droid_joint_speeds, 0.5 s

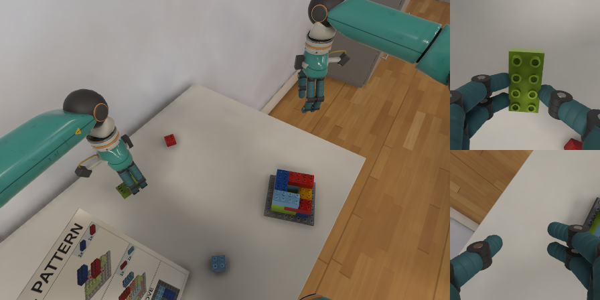R joints 97 63 -62 69 92 -98 -134, 597 -306 162, -6 3 -100, -95 30 7, 45, tips 0 -32 145, 12 31 147, -12 31 147. L joints 106 55 -85 76 -81 82 64, 588 198 103, -4 -1 -100, 93 36 -4, 25, tips 0 21 145, 12 -22 146, -12 -21 146. Torso joints 419. Base. Camera 178 89 640, 58 -21 -79, -39 -92 -5

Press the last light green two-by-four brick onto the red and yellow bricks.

[-0.01, -0.01, 0.00, -0.01, 0.00, 0.01, 0.00, 0.64, 0.000, 0.000, 0.000, 0.000, 0.000, 0.000, 0.000, 0.000, 0.000, 0.15, -0.37, -0.03, 0.15, 0.01, -0.02, 0.83, 0.92, 0.000, 0.000, 0.000, 0.000, 0.000, 0.000, 0.000, 0.000, 0.000, 0.002, 0.000, 0.000, 0.000]
